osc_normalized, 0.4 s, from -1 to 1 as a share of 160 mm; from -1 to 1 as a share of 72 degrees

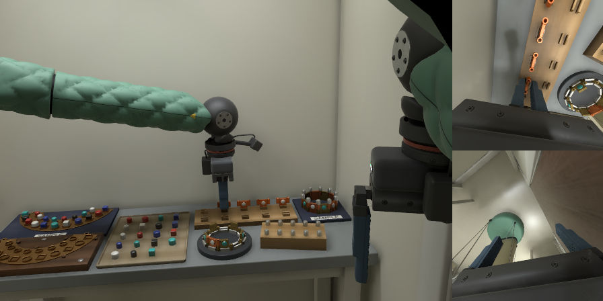R 354 -412 1018, 0 0 -100, 0 -100 0, 110. L 823 -72 857, 0 0 -100, -95 -30 -1, 13. Base. Camera -13 -324 1256, 92 26 -30, 26 -96 -6

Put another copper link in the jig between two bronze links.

[0.000, 0.000, 0.000, 0.000, 0.000, 0.000, -1.00, 0.002, 0.001, 0.003, 0.000, 0.000, 0.000, 0.94, 0.000, 0.000, 0.000]
